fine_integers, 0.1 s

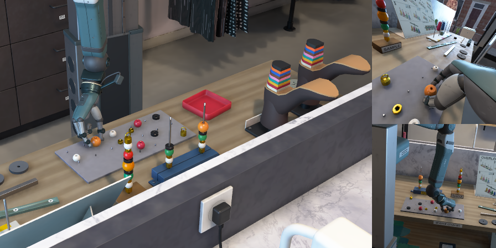R 429 -266 19, 41 15 -90, 34 -94 0, 16, tips 15 25 124, 15 68 125, 7 43 74. Base. Camera 1838 -828 1048, -72 44 -54, 50 86 4
42874,-26550,1885,-29409,-5147,-6746,1588,1544,2466,12410,1513,6758,12542,669,4349,7391,0,0,0

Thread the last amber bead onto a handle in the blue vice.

42874,-26552,2226,-29420,-5141,-6745,20,1545,3011,12307,1564,6187,12437,666,4346,7323,-7,0,1
